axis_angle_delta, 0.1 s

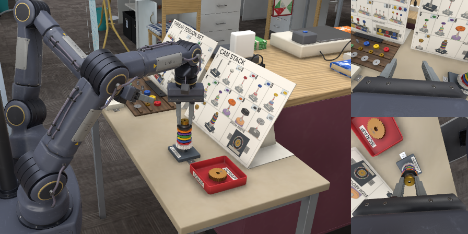R 521 -119 127, 0 0 -100, -93 37 0, 26. L 461 95 131, 84 23 -50, 27 -96 0, 66. Base. Camera 23 -1162 723, 36 81 -45, 92 -40 1

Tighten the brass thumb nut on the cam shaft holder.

right position: 0.0 0.0 -0.1; rotation: 0.00 0.00 -1.00 29.5; gripper: 0.0
left position: 0.0 0.0 0.0
base: 0.0 0.0 0.0
